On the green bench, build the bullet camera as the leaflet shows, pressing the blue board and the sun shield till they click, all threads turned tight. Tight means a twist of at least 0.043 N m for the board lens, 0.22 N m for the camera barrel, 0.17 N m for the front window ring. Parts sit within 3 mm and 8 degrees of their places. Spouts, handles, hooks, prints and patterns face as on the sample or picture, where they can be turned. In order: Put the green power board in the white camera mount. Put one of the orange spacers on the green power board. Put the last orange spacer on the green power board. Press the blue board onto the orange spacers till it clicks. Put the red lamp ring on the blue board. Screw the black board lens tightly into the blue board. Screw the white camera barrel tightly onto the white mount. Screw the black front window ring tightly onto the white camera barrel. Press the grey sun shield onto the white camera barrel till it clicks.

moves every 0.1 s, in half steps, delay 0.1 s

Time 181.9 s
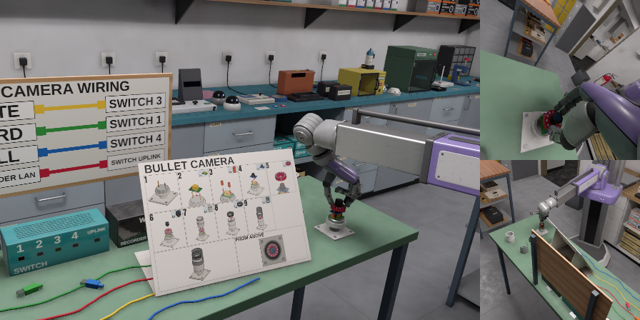C520 R580626523500600500600500500029t515525622i524569623m506570623r491531576l482532568e570574502

R500468503500496500500t500491500i500509500m500509499r500500501l500500503
R498464514503482503500t500490500i500510500m500510500l500500501
R494474529506464505500t500489500i500511500m500510500l501500501
R489488543510448506500t500489500i500510500m500511500
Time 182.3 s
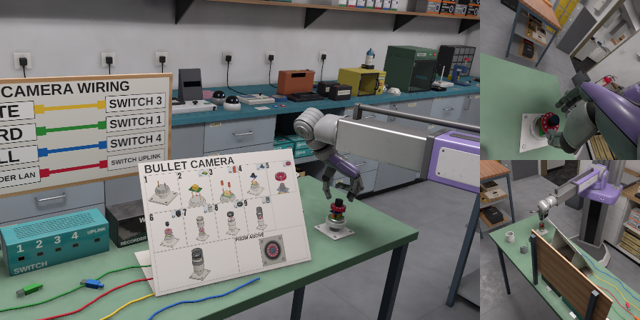C520 R580622524500600500600500504047t515517622i524579623m506579622r491532578l481533570e571571501

R486502551515438505500t500491500i500509499m500509500
R483510557517434504500
R482514558520434504500i500503500
R481514560520434504500
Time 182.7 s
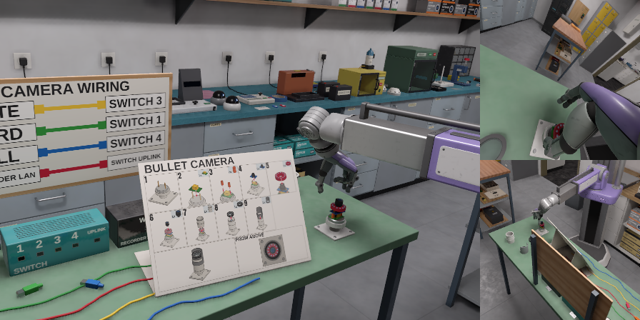C520 R577622533495600507591502540070t515505622i524590622m506590623r492532578l482532570e574570498

R476514561521434503500
R474516562523434501500
R470516563524434500500
R467514566524434497500
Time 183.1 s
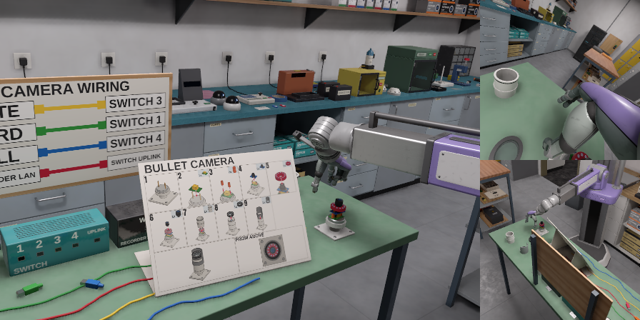C520 R572625545489598516566495575071t515505622i524591622m506591623r492532578l482532570e580575496

R460512571522434495500
R452508575519436493500
R444500581515434489500
R442490580503436481500
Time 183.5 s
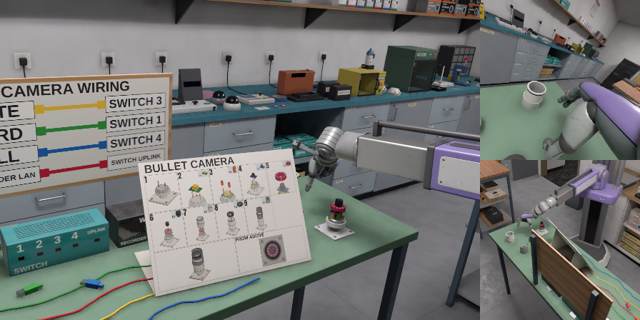C520 R564627559484596523529482594071t515505622i524591622m506591623r492532578l482532570e585581502

R449482578494438476500
R460480571484440476500
R474482562481442476500
R483488551480446480500
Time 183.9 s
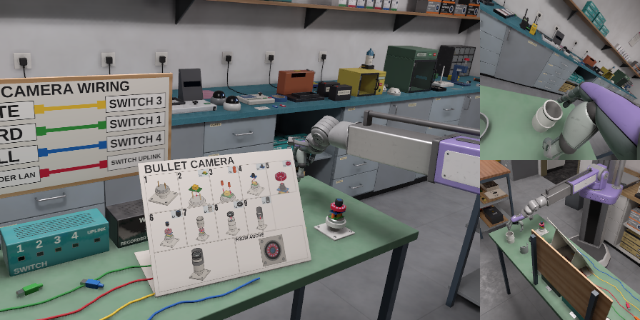C520 R555625574490598515486484598071t515505622i524591622m506591623r492532578l482532570e583578520

R489494541483452486500
R497504529487466491500
R500508516493480496500
hold
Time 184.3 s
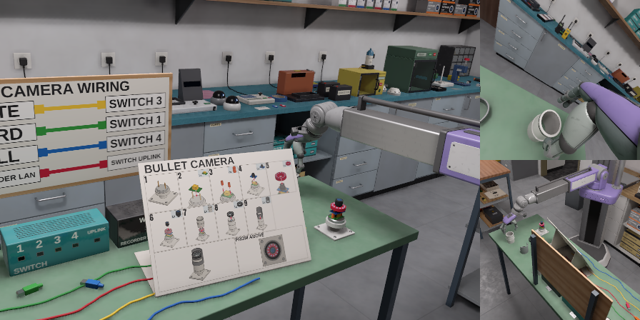C520 R552624581499600501455498589071t515505622i524591622m506591623r492532578l482532570e583573537

R503500500500498500500
hold
R501498498
R501498498500500500500
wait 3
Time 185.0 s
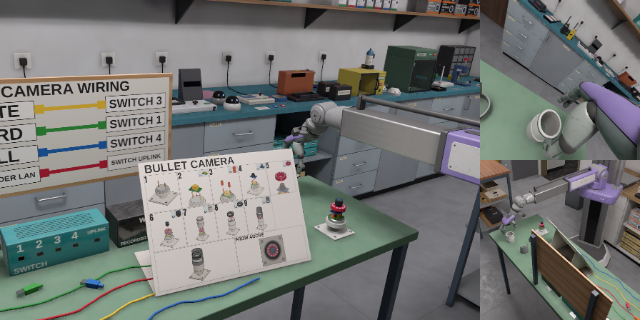C520 R552625582500600500452500588071t515505622i524591622m506591623r492532578l482532570e583574539

R501510498
R501524498
R501538498
R501542498
R503534500
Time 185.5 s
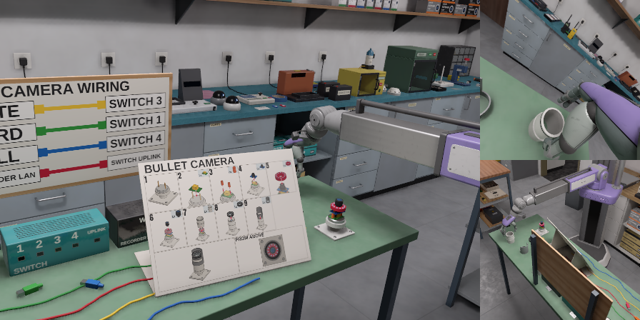C520 R552629582500600500452500588071t515505622i524591622m506591623r492532578l482532570e583577539

R503524500
R503512500
hold
hold
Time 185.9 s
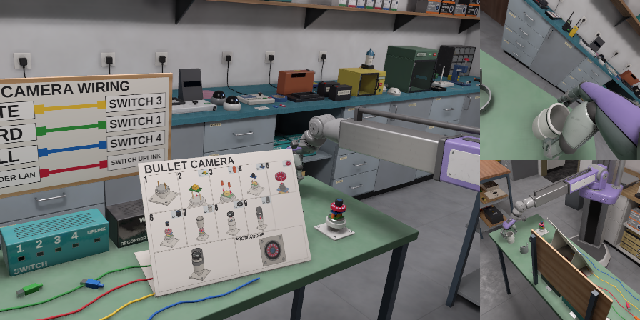C520 R553635582500600500452500588071t515505622i524591622m506591623r492532578l482532570e583582539

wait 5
Rt500501500i500498500m500498500
Rt500504500i500495500m500495500
Ri500494500m500495500
Rt500504500i500493500m500495500
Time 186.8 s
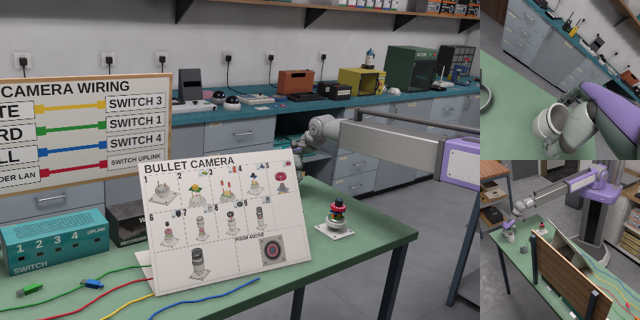C520 R553635582500600500452500588065t515507622i524587623m506588623r492532578l482532570e583582539

Ri500492500m500495500
Rt500502500i500492500m500495500
Rt500503500i500493500m500495500
Rt500503500i500499500m500495500
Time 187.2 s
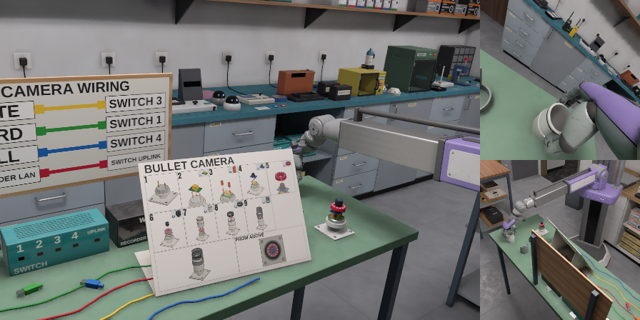C520 R552635582500600500452500588054t515510622i524579623m506581623r492532578l482532570e583582539

Rt500501500m500495500
Rt500499500m500495500
Rt500504500i500497500m500499500
Rt500513499i499494500m500496499r500499496l501499498
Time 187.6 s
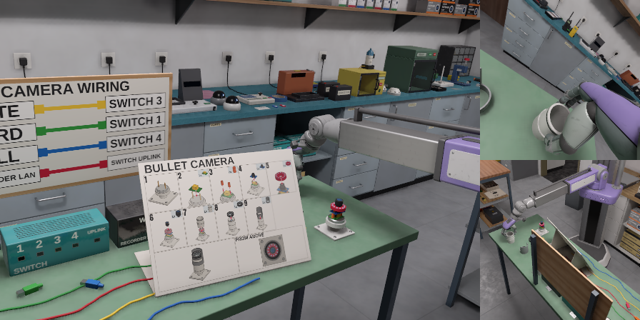C520 R553635582500600500452500588052t515511622i524579623m506578623r492532578l482532570e583582539

Rt501520497i499491500m500493498l501499496
R500498500t501520496i499491499m500491497r500499496l502499496
Rt501520496i499489499m500490498r500499496l502499496
Rr500499496l501500496
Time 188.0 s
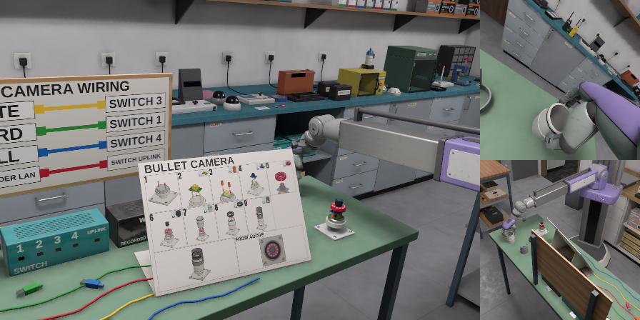C520 R552635582500600500452500588049t515514622i524578623m506578623r492531574l483531566e583582539

Rr500499496l501499496
Rr500499496l501499496
Rr500499496l501500496
Rr500499496
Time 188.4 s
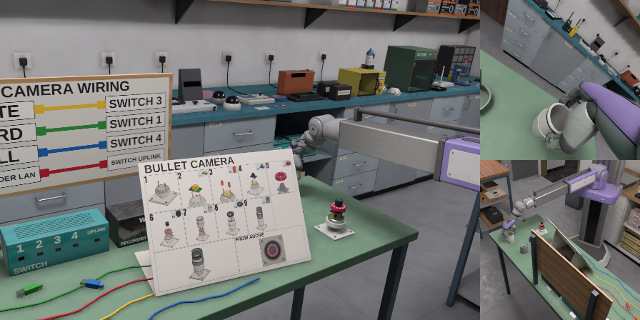C520 R552635582500600500452500588049t515514622i524578623m506578623r492529570l484530561e583582539

Rr500499496
Rr500500496l500501498
R501488498
R503472497
R515454486502490501500t502519496r500500497
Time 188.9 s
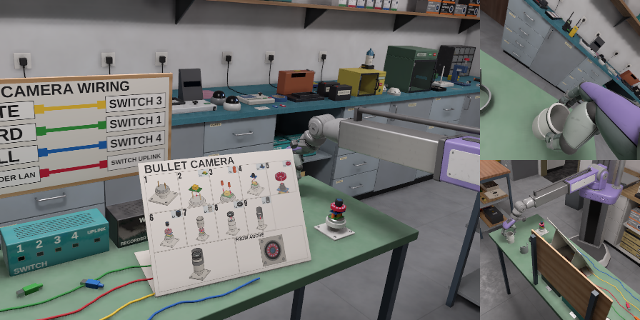C520 R552634582500600500452500588049t515514622i524578623m506578623r492529565l483531557e583582539

R537442466502472501500
R558440447503454503500
R570442436506440502500
R573452436506434502500
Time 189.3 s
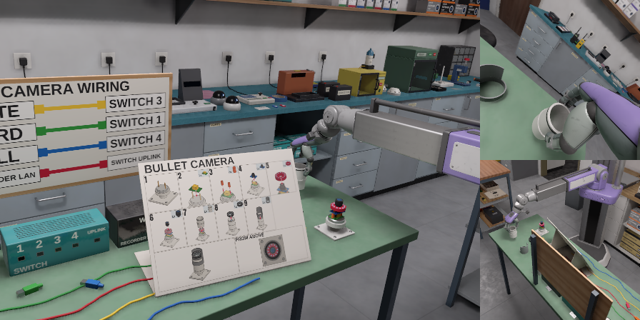C520 R559624576499600502435498576049t515514622i524578623m506578623r492529564l483531556e591574535

R572458438506430500500
R568464442506430500500
R565466442506430500500
R561468444504430498500
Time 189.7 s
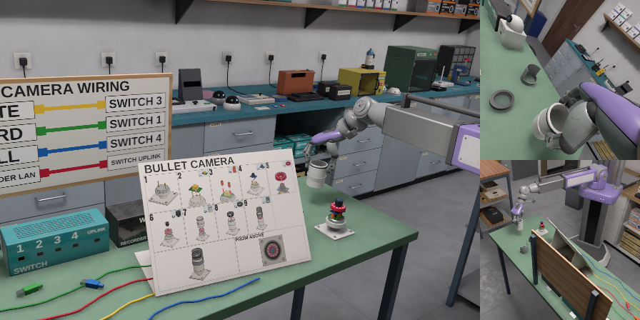C520 R572617564497600506409495540049t516514622i524578623m506578623r492529564l483531556e610568531

R557470446504430495500
R551474446505430494500
R547476445504430493500
R540476444502430494500
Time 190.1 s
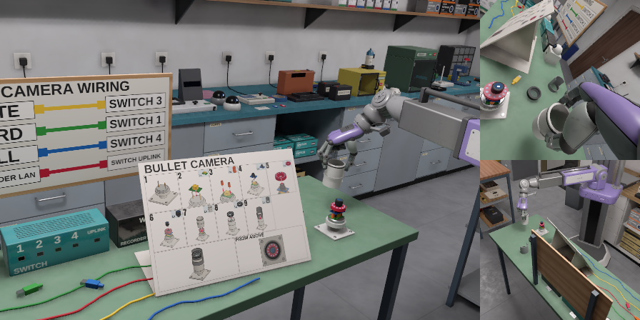C520 R582612554497600509400497496049t516514622i524578623m506578623r492529564l483531556e620563531

R532476444501430493500
R524480441499430492500
R516482438498430490500
R505482433497430492500t500519496
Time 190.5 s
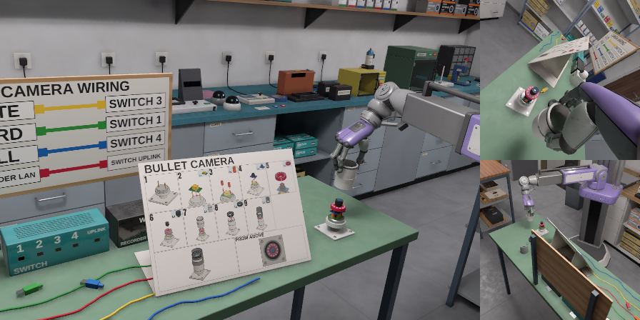C520 R588609543498600509412502452049t516514622i524578623m506578623r492529564l483531556e622559532

R490484426494432492500
R474490423491438492500
R460498427488448495500
R461506441490464497500
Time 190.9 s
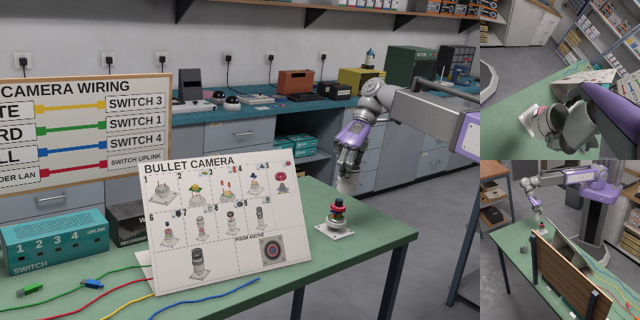C520 R585606529499600505440503420049t515514622i524578623m506578623r492529564l483531556e612557529

R472510463491480498500
R486508483
R495504493
R500500497
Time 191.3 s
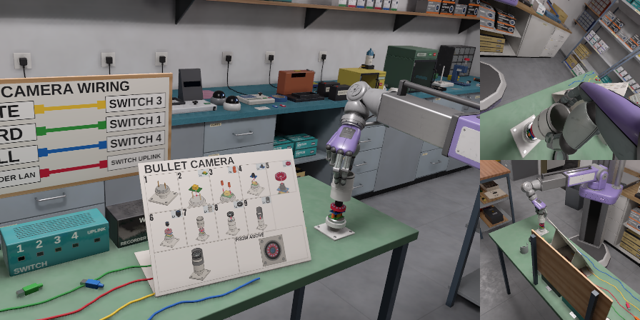C520 R580608523500600500451500413049t515514622i524578623m506578623r492529564l483531556e603559527

hold
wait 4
R502504501
R502512501
R502520501
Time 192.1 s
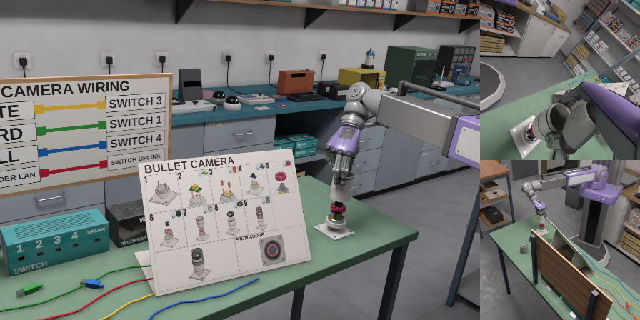C520 R580609523500600500451500413049t515514622i524578623m506578623r492529564l483531556e603560527

R501520498
R501518498
R501512498
R501508498
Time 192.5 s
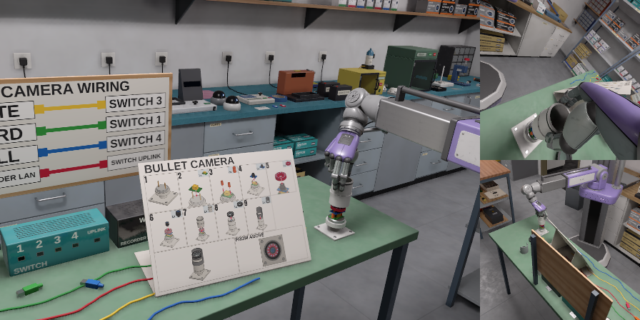C520 R580613523500600500451500413049t515514622i524578623m506578623r492529564l483531556e603563527

R501506498
R501504498
R501502498
R503500500
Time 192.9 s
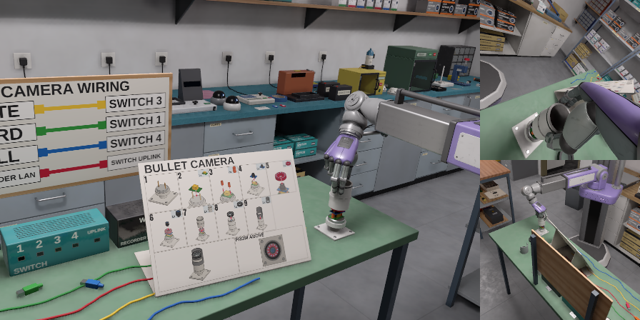C520 R580615523500600500451500413049t515514622i524578623m506578623r492529564l483531556e603565527

hold
hold
hold
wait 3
R501508498
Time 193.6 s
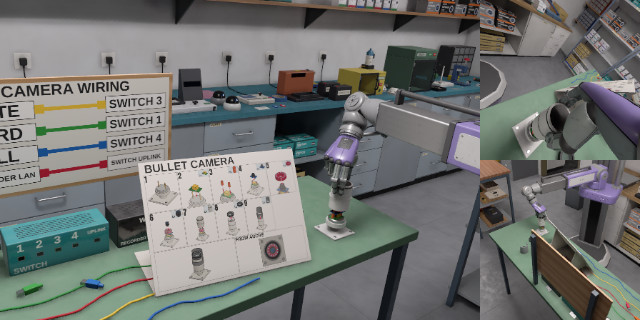C520 R580616523500600500451500413049t515514622i524578623m506578623r492529564l483531556e603565527

R501518498
R501526498
R501526498
R501526498
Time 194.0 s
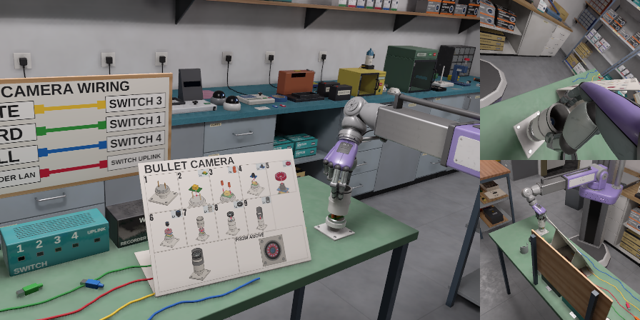C520 R580620523500600500451500413049t515514622i524578623m506578623r492529564l483531556e603568527

R500524500
R500518500
R501510498
R501504498
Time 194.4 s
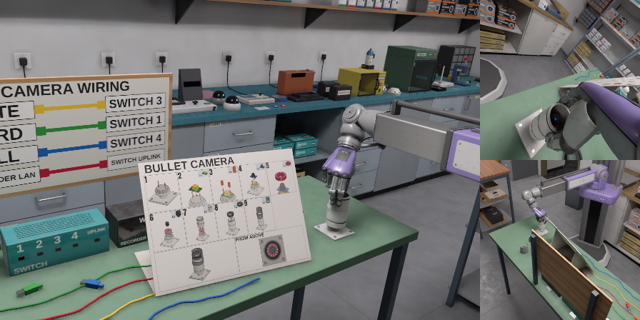C520 R580625523500600500451500413049t515514622i524578623m506578623r492529564l483531556e603573527

hold
hold
R503500500500520500500
R503500500500546500500
R502500501500580500500
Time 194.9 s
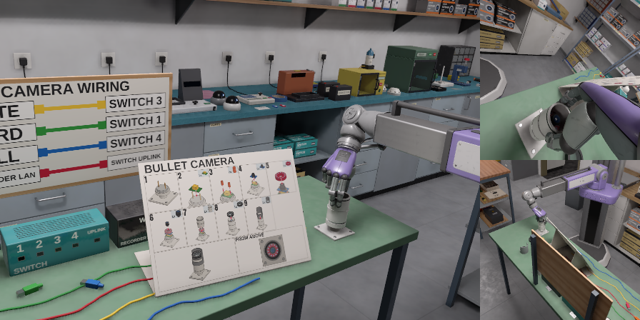C520 R580625523500600500450500413049t515514622i524578623m506578623r492529564l483531556e604573527

R502500501500608500500
R502500501502624501500t503519496i499488499m500489497
R502500501502628501500
R502500501502628501500
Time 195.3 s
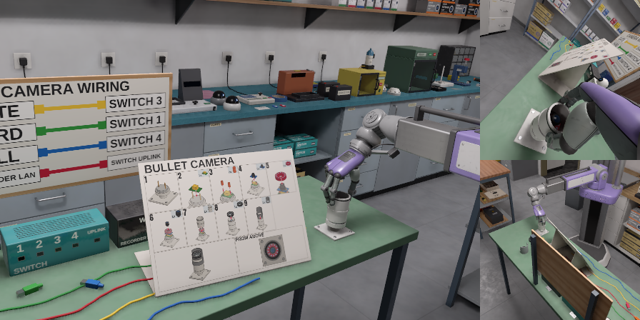C520 R580625523500600500407500463049t515514622i524578623m506578623r492529564l483531556e616573515

R503500500500630500500
R503500500501626498500
R503500500503624500500
R503500500503620500500
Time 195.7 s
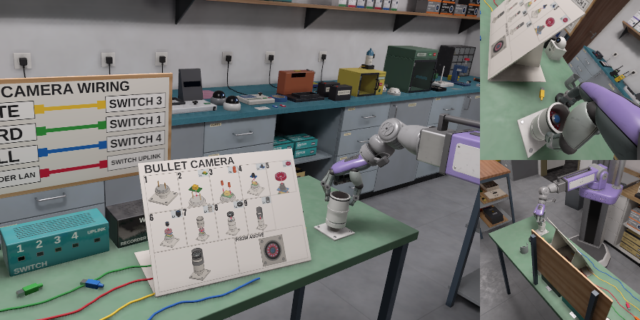C520 R580625523500600498411501545049t516514622i525578623m506578623r492529564l483531556e619573494

R503500500503618500500
R503500500501618498500
R503500500501626498500
R503500500503630497500
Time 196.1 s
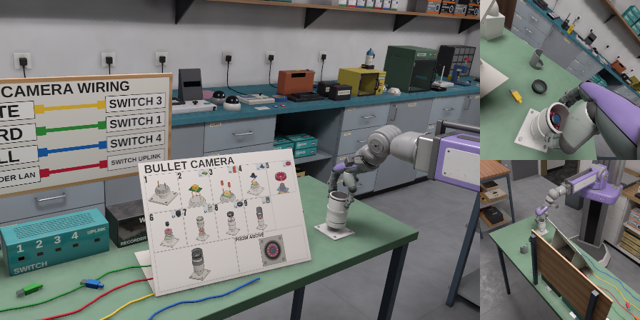C520 R580625523499600499468501595049t516514622i525578623m506578623r492529564l483531556e609573480

R503500500501630496500
R503498500500628497500t500519497
R503498500500630497500
R503500500500628497500
